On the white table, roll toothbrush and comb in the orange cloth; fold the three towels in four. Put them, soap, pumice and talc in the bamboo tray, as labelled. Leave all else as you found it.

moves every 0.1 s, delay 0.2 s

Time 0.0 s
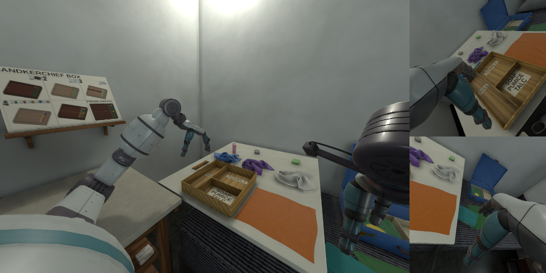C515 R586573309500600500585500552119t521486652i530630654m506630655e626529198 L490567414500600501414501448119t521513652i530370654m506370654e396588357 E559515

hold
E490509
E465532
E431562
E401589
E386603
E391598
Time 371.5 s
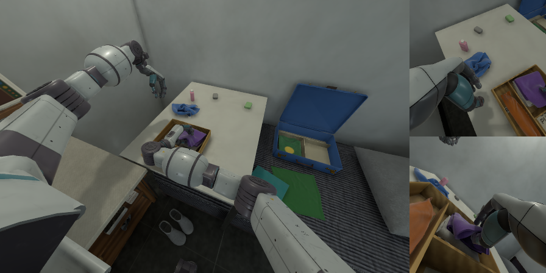C549 R475653378551575542530439574025t521536653i529581655m506580655e543622285 L429619437508585448451458424022t521464653i530421654m506421654e388566337 E522549

R498494488498493500500
R499493487498492501500
R500490488497490502500
R501487488497488502500e530497500
R503484488496486502500e534494501
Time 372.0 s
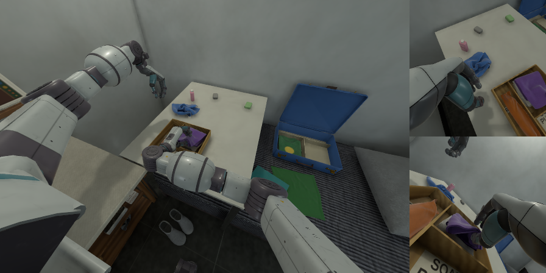C549 R473649371542578547519442580025t521536653i529581655m506580655e555624284 L430619437508585448451458424022t521464653i530421654m506421654e388566337 E522549

R504483488495485503500e538493499
R505482488495484504500e538493497
R504482489495485504500e536492497
R503489493497490502500
R501496498
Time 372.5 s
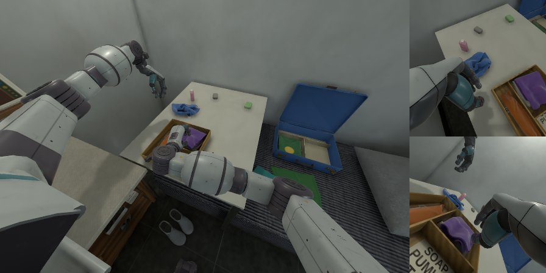C549 R474641365527583550500448586025t521536653i529581655m506580655e569621283 L429619437508585448451458424022t521464653i530421654m506421654e388566337 E522549

hold
hold
hold
hold
R496502504499501502500t500497500i500503499m500503500
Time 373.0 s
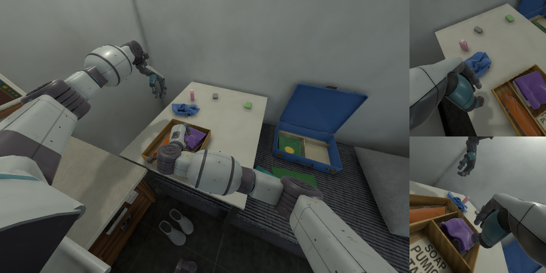C549 R475639364523584550496450586025t521536653i529581655m506580655e575620283 L430619437508585448451458424022t521464653i530421654m506421654e388566336 E522549

R492504509498501504500t500493500i500506499m500507500
R490505511497501504500t500490500i500510500m500510500
R491505511498501504500t500489500i500511500m500511500
R492506511498501504500t500489500i500511500m500511500
R491506511498501504500t500489500i500511500m500511500e491499504
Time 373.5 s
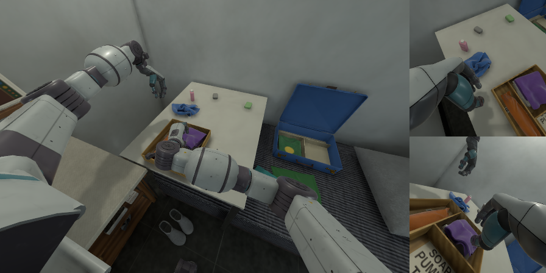C549 R471641368519587546500453588044t521526653i530590655m506590655e571621283 L430619437508585448451458424022t521464653i530421654m506421654e388566336 E522549

R491505512498501504500t500490500i500510500m500510500e494491510
R491504512498501504500e496486513
R491505511498501505500e495490510
R491505511498501505500
R491505510498501504500
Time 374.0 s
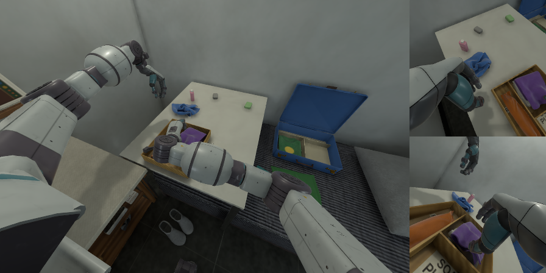C549 R466644373514589543505456590069t521514653i530603654m506603655e567618287 L430619437508585448451458424022t521464653i530421654m506421654e388566336 E522549

R491504511498501504500
R491505510498501504500e492496504
R493506510498501504500e495492507
R494506509499501503500e497491507
R495507507499500502500e497493506
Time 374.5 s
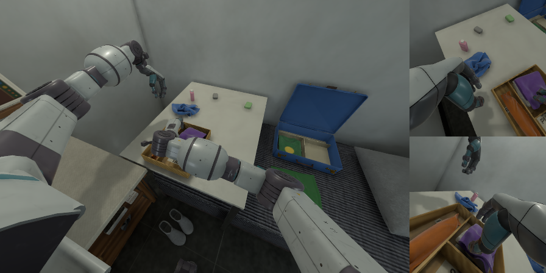C549 R461647379508592538510461591070t521513653i530603654m506603655e562616290 L429619437508585448451458424022t521464653i530421654m506421654e388566337 E522549

R496507506499500502500e497496504
R497508505e497500501
R499510504e497502499
R500509503e498502498
R500509502e499503498
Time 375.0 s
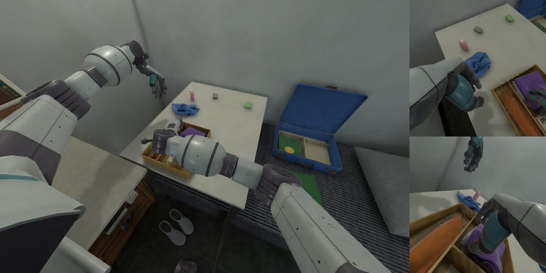C549 R459651382506593537512463592070t521513653i530603654m506603655e560614291 L429619437508585448451458424022t521464653i530421654m506421654e388566336 E522549

R500510502e499503498
R500510502e499503498
R500508502e499502498
R500506501e499502499
Re500501500
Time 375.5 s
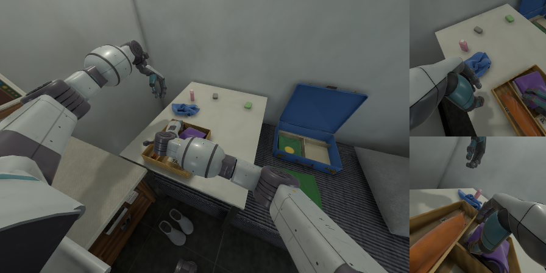C549 R459656383505593537512462592070t521513653i530603654m506603655e559615290 L429619437508585448451458424022t521464653i530421654m506421654e388566336 E522549

hold
hold
R501500502
R501499504
R502499505
R502499505
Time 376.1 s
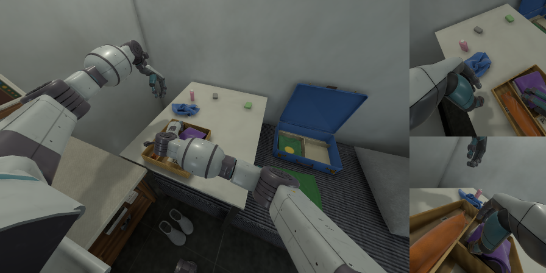C549 R459657384505593537512462592070t521513653i530603654m506603655e559616290 L429619437508585448451458424022t521464653i530421654m506421654e387566336 E522549

R502499505
R502498504
R502498504
R503498505
R503498505
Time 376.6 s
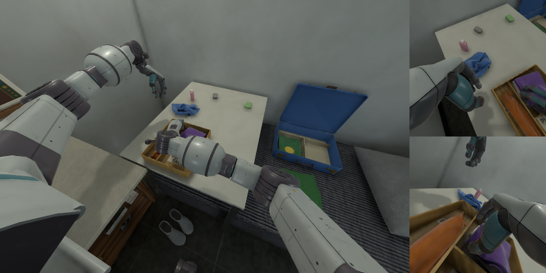C549 R460656386505593537512463592070t521513653i530603654m506603655e559615291 L429619437508585448451458424022t521464653i530421654m506421654e387566336 E522549

R503498504
R502498504
R502498504
R502499504
R503499504e502496502
